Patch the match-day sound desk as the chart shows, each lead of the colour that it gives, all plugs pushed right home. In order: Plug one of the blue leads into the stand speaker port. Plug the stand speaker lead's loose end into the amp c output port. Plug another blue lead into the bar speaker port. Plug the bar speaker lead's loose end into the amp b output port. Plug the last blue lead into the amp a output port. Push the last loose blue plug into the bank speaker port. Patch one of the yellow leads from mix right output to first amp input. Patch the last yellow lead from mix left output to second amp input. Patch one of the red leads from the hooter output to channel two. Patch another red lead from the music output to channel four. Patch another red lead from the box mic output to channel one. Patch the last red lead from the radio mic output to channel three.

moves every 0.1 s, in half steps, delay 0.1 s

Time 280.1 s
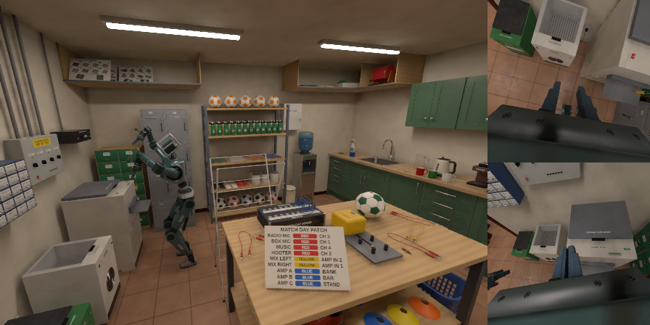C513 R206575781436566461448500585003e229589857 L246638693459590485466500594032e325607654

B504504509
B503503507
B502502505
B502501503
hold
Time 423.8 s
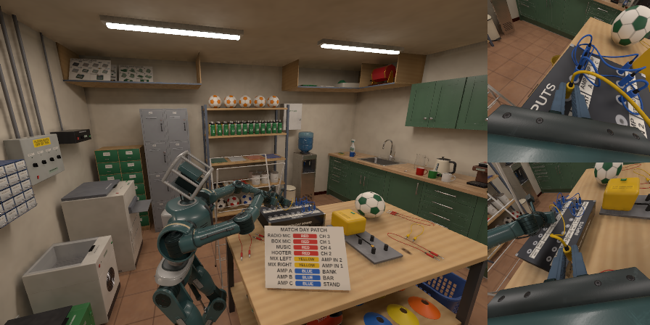C513 R555649567558554562573500432013e499622462 L600685643576548544550499414013e486636618

L498502496
hold
L498500500504500496500
L498500500502500496503
L490498501502498498500
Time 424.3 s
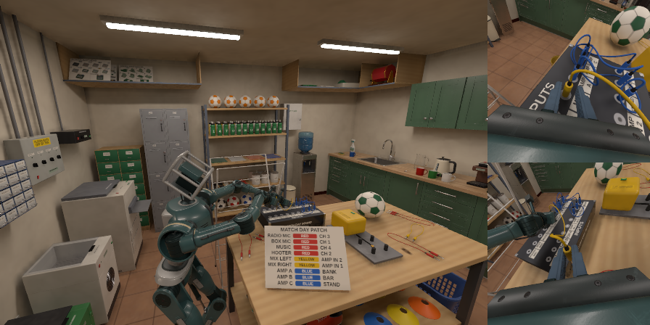C513 R555649567558554562573500432013e499622462 L599685642576548543550499413030e486635618

L480488497502496498500
L464472494502494498500
L449462491502492498500
L441458489500490500500e452476535
L441458489500490500500e454478530
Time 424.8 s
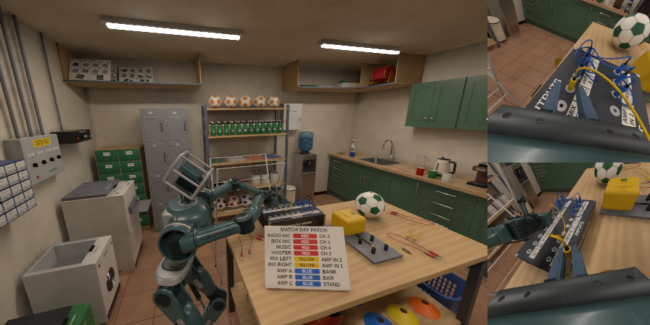C513 R555649568558554562573500432013e499622462 L588677640574547548555499417030e476631626

L453468490500492500500e465486522
L472482495500494500500
L488494499
hold
hold
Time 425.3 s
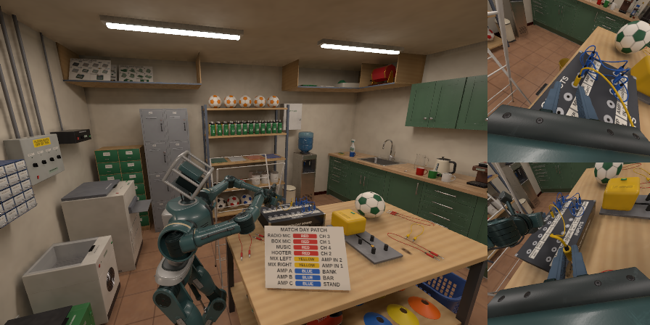C513 R555649567558554562573500432013e499622462 L581672638572547552559499419030e471629629

L494486496492496506500
L487468491481488511500
L477442483469480518500
L469424476457472526500
L466416472453468528500
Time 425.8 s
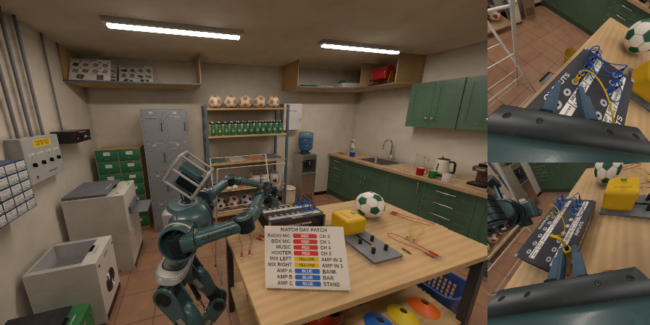C513 R555649568558554562573500432013e499622462 L576660635557566548571490430030e472623627

L464414470456466530500
L462412468458462532500
L460406464460460534500
L454412458468466532500
L447424451475476525500
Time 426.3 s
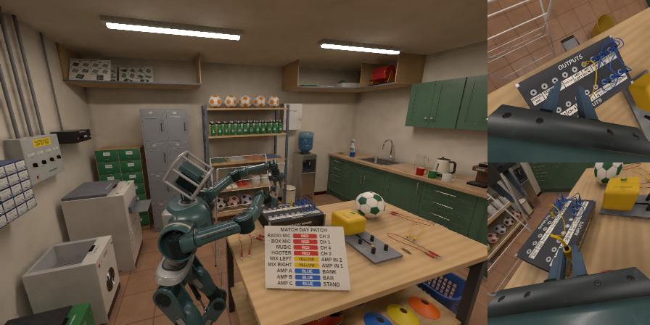C513 R555649567558554562573500432013e499622462 L565636626519593530592493461030e483609613

L441444445489494513500
L435466439500512502500e450482537
L427476436504522498500
L424480430508528494500
L426482426510528491500e442490537
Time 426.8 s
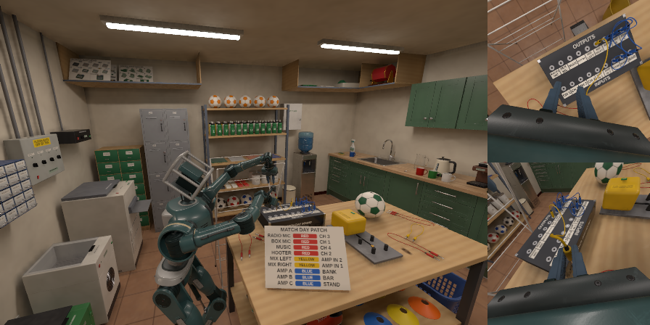C513 R555649568558554562573500432013e499622462 L547626608520594527587495451030e472605620

L426482430510526493500e447480525
L426482428510528495500e453478517
L424482426510530493500e460484510
L422482424512528493500e470486506
L422482424512528493500e480484499
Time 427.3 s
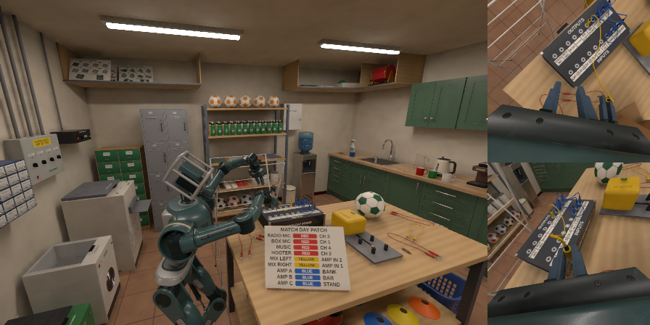C513 R555650568558554562573500432013e499622462 L526620588534589530571496430030e460600624

L432492417510536499500e488482495
L441506411506544506500e499480486
L455526400503552512500e513484481
L466542392499562520500e527488479
L474550391497568522500e535492476
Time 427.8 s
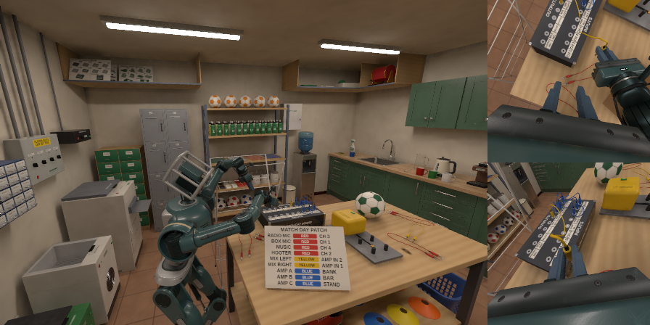C513 R555649568558554562573500432013e499622462 L510624563539590518533504406030e461595620

L478552395497566518500e539498476
L478552395495566514500e543504474
L476550395493568512500e551512471
L481540415493556510500
L487528441494538506500
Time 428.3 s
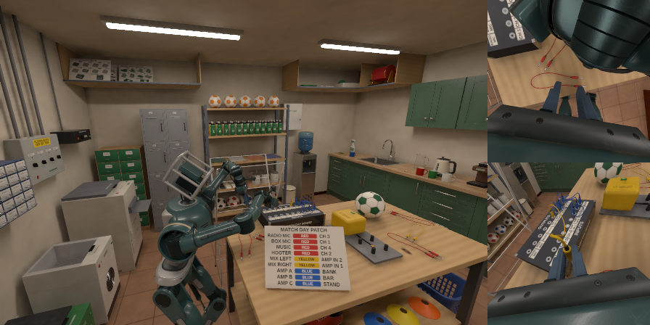C513 R555649567558554562573500432013e499622462 L504637536530595494474502403030e473596613

L492514468496520502500
L497506488
L500502498498502500500
hold
hold
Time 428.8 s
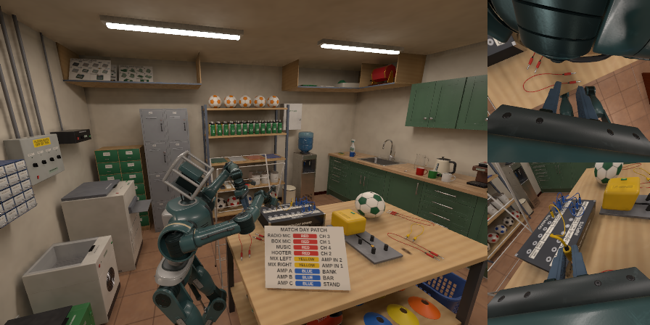C513 R555649568558554562573500432013e499622462 L503639532528595490465500406030e475597612

R502500498 B500500501
R502500496500502500500 B500499503
R504500492 B500499505
R505500488500502500500 B500499507
R507500486500504500500 B500498509
R509500484500506500500 B501497511
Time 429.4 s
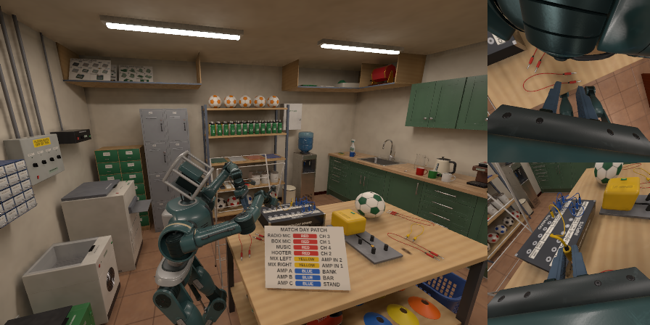C513 R555649567558554562573500432013e501622461 L503639533528595490467500406030e473597612

R511500480500506500500 B501497513
R512500478500506500500 B500497515
R514500476500506500500 B500496516
R514498472500506500500 B500496518
R514500470500508500500 B501496519
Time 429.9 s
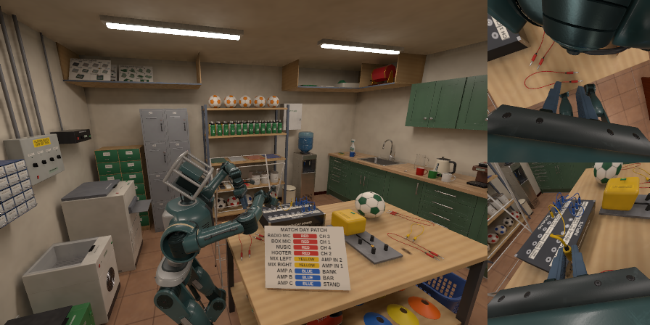C513 R555649567558554562573500432013e504621460 L501639536529595491472500404030e467597614

R517500468500510500500 B501496521
R517500469500508500500 B501495522
R516500467500508500500 B500495522
R517500465500510500500 B500495522
R517500465500510500500 B501495523
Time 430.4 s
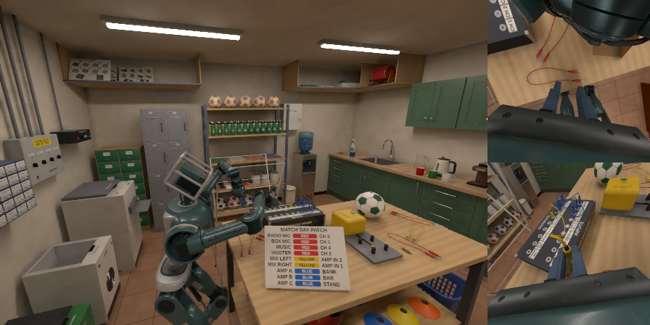C513 R555649567558553562573500432013e509620459 L499639541529595494480500402030e458597615

R518500466500508500500 B501495524
R521500464500510500500 B501495523
R518500464500510500500 B501495522
R516500466500508500500 B500495522
R518500467500508500500 B500495522
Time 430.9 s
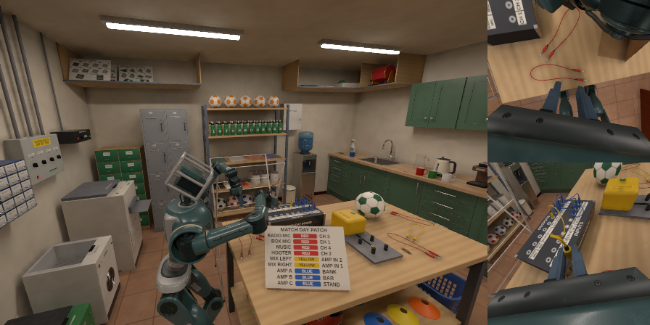C513 R555649567558553562573500432013e514620458 L496639545530595496489500401030e448597616

R517500469500508500500 B501495521
R515500470500508500500 B501495520
R515502473500508502500 B500496519
R513500474500508500500 B500496517
R512498478498506499500 B501497516
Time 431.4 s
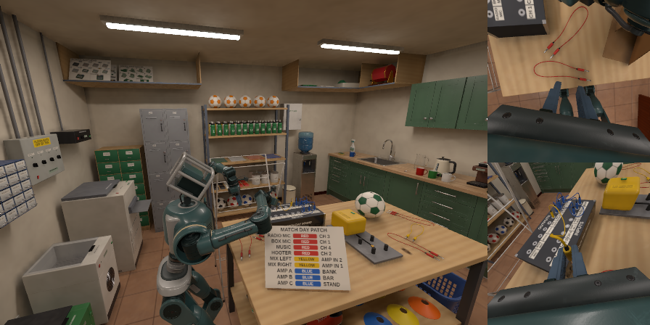C513 R555650567558554562573500432013e519619458 L493639549530595499497500400030e440597615

R512500480500506500500 B501497514
R511502483 B500497512
R507500485500504500500 B500498510
R504498487 B500498508
R504500493500502500500 B500499505
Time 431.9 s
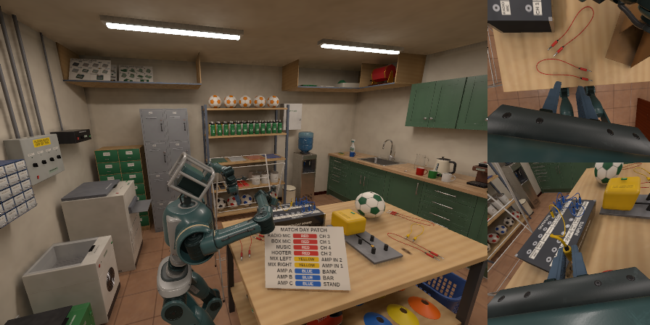C513 R555649568558553562573500432013e522619458 L491639551530595500502500400030e436597615

R504500495 B500499503
R501500496
R501500496 B500500501
R503500492500502500500 B500500503
R503500491 B500500505
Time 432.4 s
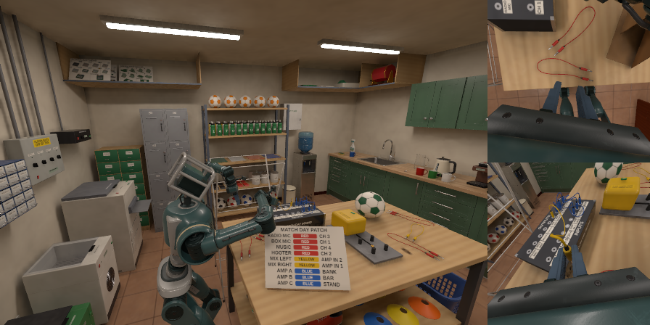C513 R555649567558553562573500432013e522619458 L490639551530595501503500400030e435597615

R506500487500502500500 B500501506
R508500484500504500500 B500501508
R509500480500504500500 B501500510
R511500476500504500500 B501500511
R514500473500506500500 B500501512
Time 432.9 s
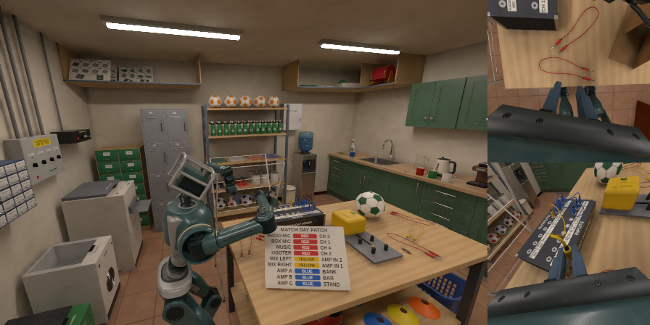C513 R555649567558553562573500432013e524619457 L489639554530595501506500400030e431597616

R515500472498506499500 B500501514
R512498468498506499500 B500501516
R517500464500508500500 B500501517
R518502462500508500500 B501501518
R519500460500508500500 B501501520
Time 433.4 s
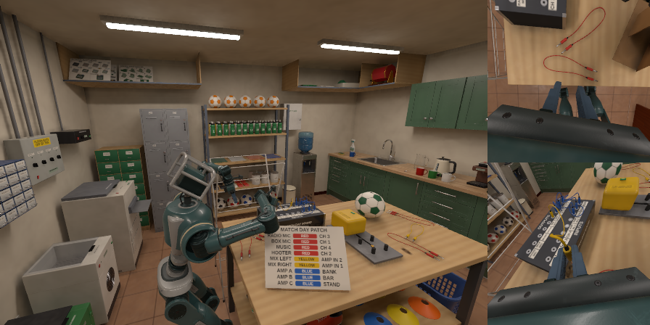C513 R555649567558553561573500431013e528619458 L485639558530595503511500401030e423597617

R518500460500508500500 B501501521
R520500458500508500500 B500501521
R522500455500508500500 B500501522
R522500453500510500500 B500501522
R521500452500510500500 B501501523
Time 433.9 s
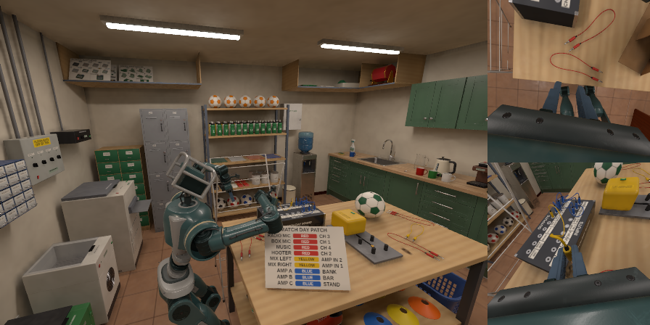C513 R555649567558553562573500432013e532619458 L480639564529595506520500402030e413597617

R522500453499510502500 B501501524
R523500453499510502500 B501501524
R522500452500510500500 B500501523
R522500450500510500500 B500501523
R523500450500510500500 B501501524
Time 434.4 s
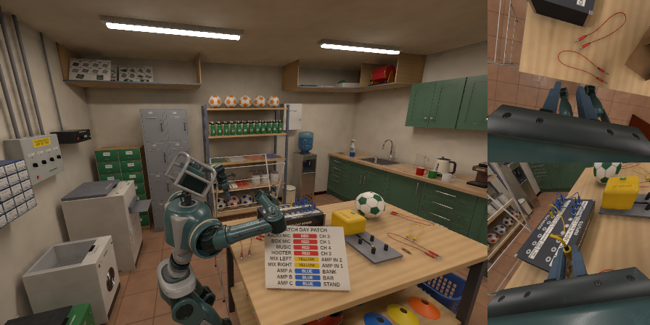C513 R555649567558554561573500431013e536620458 L473639570529595508528500404030e402597617

R522500454500508500500 B501501524
R522502455500508500500 B501501523
R522500454500510500500 B500501522
R520500455500510500500 B500501521
R518500458500508500500 B500501520
